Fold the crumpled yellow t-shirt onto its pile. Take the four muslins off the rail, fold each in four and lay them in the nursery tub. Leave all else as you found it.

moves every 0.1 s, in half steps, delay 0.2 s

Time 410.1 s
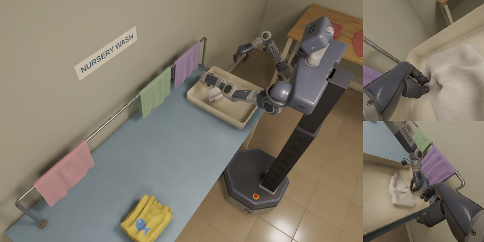C552 R607801622483598497403482483041t515519624i523575625m506575625r490540566l478539560e682802588 L557848611504599513471514405000t515465626i525451625m507449627r490460566l479461559e577773516

Lt502479493i497509496m499510495r500500497l501500497
Lr500500497
Lr500500497l501499498
Lr500500497l500500498
Lr500500497l500500498
Lr500499497l500500498
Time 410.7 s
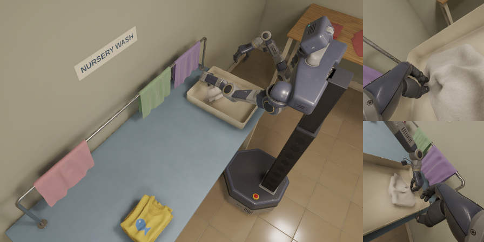C552 R607801622483598497403482483041t515519624i523575625m506575625r490540566l478539560e682802588 L557848611504599513471514405000t515464625i526451625m509450626r490460561l479460555e577773516

Ll500499498
Lr500499498l500499498
Lr500499498
Ll500499499
Lr500499499l500499499
Lr500499499
Lr500498499
L499488490
L498470486
L495458479
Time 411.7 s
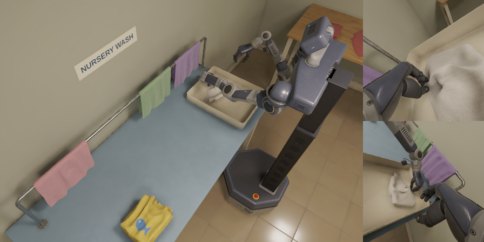C552 R607801622483598497403482483041t515519624i523575625m506575625r490540566l478539560e682802588 L557848611504599513471514405000t515464625i526452625m509450627r490457556l478458551e576774514

L495454477i496507497e461502458
L495460475
L495466475
L494470473
L492474471i497508497
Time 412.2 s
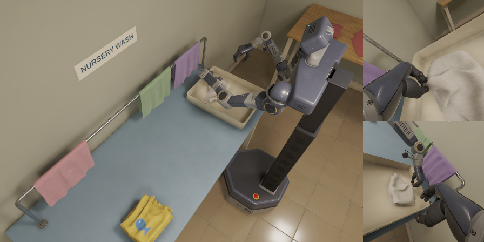C552 R607801622483598497403482483041t515519624i523575625m506575625r490540566l478539560e682802588 L555838605504599514471514405000t514463625i525452625m509450627r490457556l478458551e566776502

L492476469
L493478467
L493478465
L493480463
L491482460
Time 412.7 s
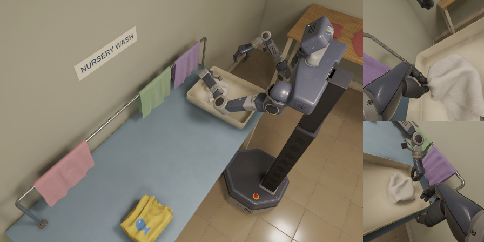C552 R607801622483598497403482483041t515519624i523575625m506575625r490540566l478539560e682802588 L553831598504599514471514405000t514463625i525452625m509450627r490457556l478458551e561778492

L492482458e487500464
L492484454e487500462
L490488452
L490492452
L491494450
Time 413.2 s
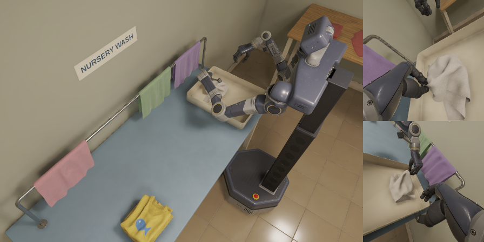C552 R607801622483598497403482483041t515519624i523575625m506575625r490540566l478539560e682801587 L550827587504599514471514405000t514463625i525452625m509450627r490457556l478458551e558779480

L493496461
L497498479
hold
hold
hold
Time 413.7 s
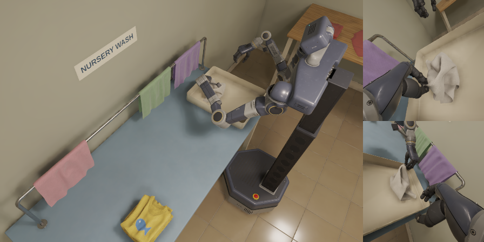C552 R607801622483598497403482483041t515519624i523575625m506575625r490540566l478539560e682801587 L548826578504599514471514405000t514463625i525452625m509450627r490457556l478458551e558781473

hold
hold
L500498500
hold
hold
hold
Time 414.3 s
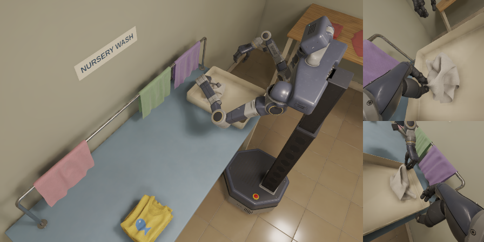C552 R607801622483598497403482483041t515519624i523575625m506575625r490540566l478539560e682801587 L548826578504599513471514405000t514463625i525452625m509450627r490457556l478458551e558781474

R507498493499500504500 L510466501502496500500
R514496490499500508500 L518432504506492499500e485484490
R516494488499500508500 L520420503506490499500
R516494488499500508500 L520422501506490499500
R516496488499500508500 L516424498506490499500
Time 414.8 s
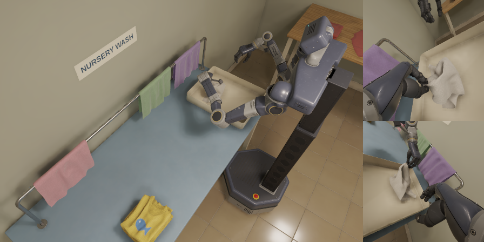C552 R609800621478598497404478483041t515519624i523575625m506575625r490540566l478539560e683803585 L551814579504599517476517405000t514463625i525452625m509450627r490457556l478458551e556779472

R516496488499500510500 L517426496506490499500
R516494488499500510500 L517426494506490499500e485476492
R518494488499500508500 L515426492506488499500
R518494486497500508500 L516426490506490499500
R518494486497500508500 L516426488506490499500
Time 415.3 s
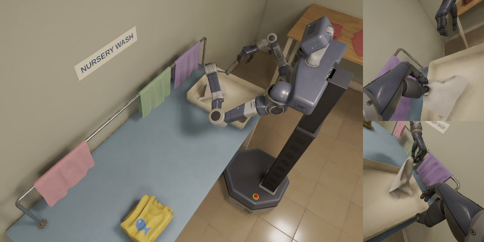C552 R613799618470595496406470484041t515519624i523575625m506575625r490540566l478539560e685806578 L555793579503597523486523404000t514463625i525452625m509450627r490457556l478458551e553773469

R518494486499500510500 L514428486508490499500
R518494484499500510500 L514428484510490499500
R517494482499500510500 L513430480510488499500e490480486
R515492480498500512500 L511430475510488499500e489478480
R513492478498500512500 L510430471512490500500
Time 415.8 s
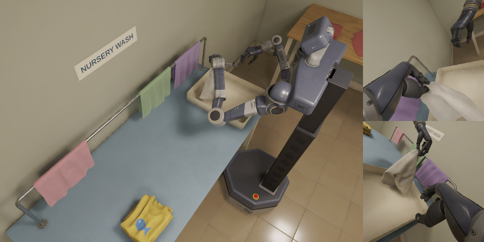C552 R618797614461592494409461485041t515519624i523575625m506575625r490540566l478539560e685808571 L559773575500595531496531405000t514463625i525452625m509450627r490457556l478458551e550769466

R512492473498500512500 L508430469512490500500
R512494471496498512500 L507432465512488500500
R512492471497498510500 L505432460510488501500
R510492469499500510500 L506432458510490501500e491476475
R511492467498500512500 L506434456512490500500
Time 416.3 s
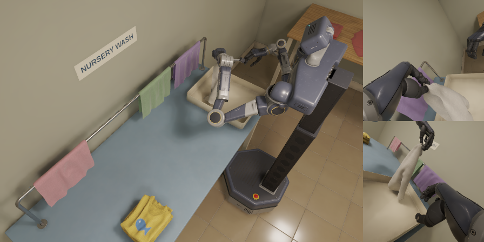C552 R620795607451587492414451485041t515519624i523575625m506575625r490540566l478539560e684811562 L560754567496591541506542409000t514463625i525453625m509450627r490457556l478458551e548764461

R511492465498500512500 L505434452512488500500
R509492467499500510500 L504438454510490499500
R505494480499500506500 L502462472506494501500
hold
hold
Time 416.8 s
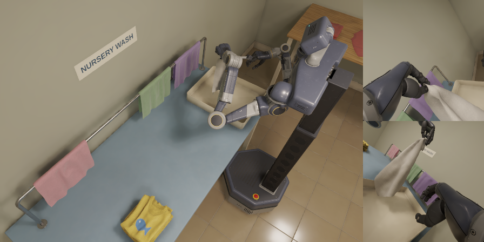C552 R622793599443582491419443486041t515519624i523575625m506575625r490540566l478539560e682812552 L561738556491586550514550415000t514463625i525453625m509450627r490457556l478458551e547759455

hold
hold
L505498497
R505498497
L502498498
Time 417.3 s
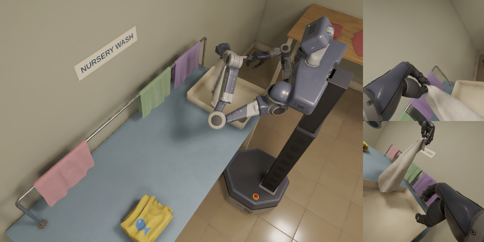C552 R622793600444582491419443486041t515519624i523575625m506575625r490540566l478539560e682812552 L561738556491587549514550415000t514463625i525453625m509450627r490457556l478458551e547759455

R502500498
hold
hold
hold
hold
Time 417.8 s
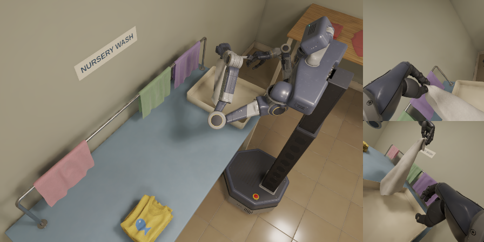C552 R622793599444582491419443486041t515519624i523575625m506575625r490540566l478539560e682812551 L561738557491587549514550415000t514463625i525453625m509450627r490457556l478458551e547759455

hold
hold
hold
hold
hold
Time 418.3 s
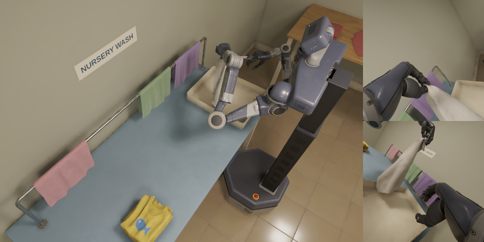C552 R622793599444582491419443486041t515519624i523575625m506575625r490540566l478539560e682812551 L561738556491587549514550415000t514463625i525453625m509450627r490457556l478458551e547759455

hold
hold
hold
R502492498500496500500 L519480491504500501500
R502486498500492500500 L537460481506500501500
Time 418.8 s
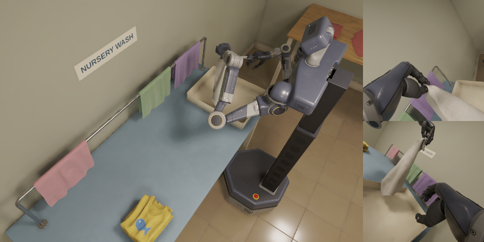C552 R622793599444582491419443486041t515519624i523575625m506575625r490540566l478539560e682812551 L561738556491587549514550415000t514463625i525453625m509450627r490457556l478458551e547759455

R502484498500492500500 L546454476506500501500
R502484500500494500500 L545454478508500501500e492466499
R502484500500492500500 L543454478508500501500
R500486498500492502500 L539458479506500501500
R500492498 L524476487504500501500
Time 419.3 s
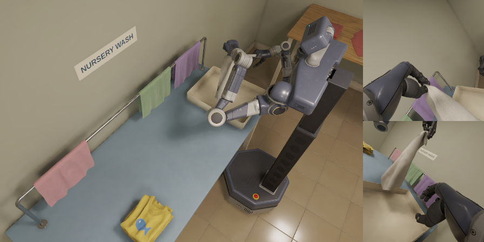C552 R622789599445582487420443480041t515519624i523575625m506575625r490540566l478539560e683811558 L572726551490583555514556418000t514463625i525453625m509450627r490457556l478458551e545751455

R502496498 L509492495
hold
hold
hold
hold
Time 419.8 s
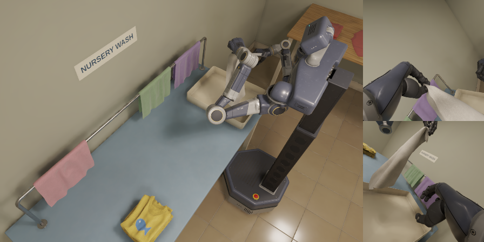C552 R622788599444582486421442479041t515519624i523575625m506575625r490540566l478539560e684811560 L574723550490582556514557419000t514463625i525453625m509450627r490457556l478458551e544748455

hold
L504500499
hold
hold
L502498498
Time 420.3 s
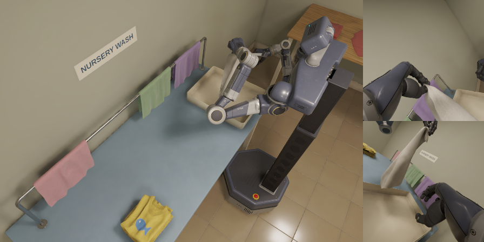C552 R622788599444582486421442479041t515519624i523575625m506575625r490540566l478539560e684811560 L575723550490582556514557419000t514463625i525453625m509450627r490457556l478458551e544748455

hold
B500501500
B500506500
B500515500
B500526500
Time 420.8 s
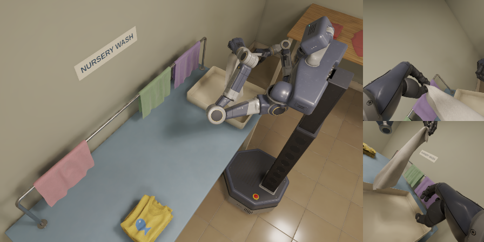C552 R622788599444582486421442479041t515519624i523575625m506575625r490540566l478539560e683811559 L574723550490582556514557419000t514463625i525453625m509450627r490457556l478458551e544748455

B500536500
B500545501
B500552501
B500557501
B500560501
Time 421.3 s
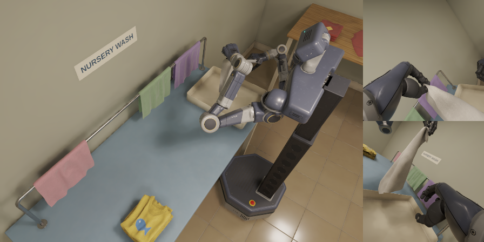C552 R609788581444582486421442479041t515519624i523575625m506575625r490540566l478539560e671811541 L562723532490582556514557419000t514463625i525453625m509450627r490457556l478458551e532749437

B500563501
B500564500
B500562500
B500559501
B500555501
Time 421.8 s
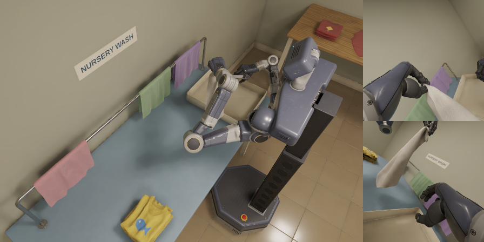C552 R589788553444582486421443479041t515519624i523575625m506575625r490540566l478539560e650811513 L541723503490582556514557419000t514463625i525453625m509450627r490457556l478458551e512748409

B500549501
B500541500
B500532500
B500523500
B500512500
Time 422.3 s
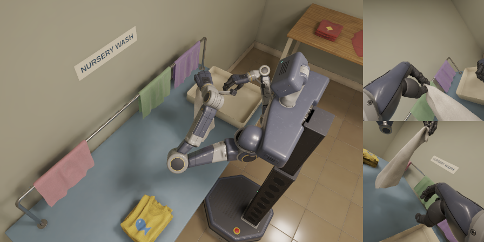C552 R573788531444582486421443479041t515519624i523575625m506575625r490540566l478539560e636811493 L526723482490582557515558420000t514463625i525453625m509450627r490457556l478458551e497748388

hold
hold
hold
hold
hold
